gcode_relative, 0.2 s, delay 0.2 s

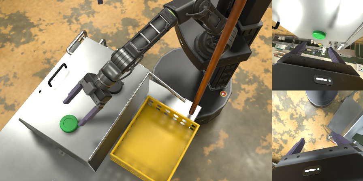R 549 -198 1067, 0 0 -100, 0 100 0, 110. L 733 446 1189, 77 32 -55, -38 92 0, 92. Camera 593 862 2167, -8 -41 -91, -97 23 -1

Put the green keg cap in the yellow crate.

T1 G91 G1 X0.4 Y0.1 Z-0.2
T2 G91 G1 X16.4 Y5.6 Z-23.4 A0.0 B0.0 C0.0 S84.0
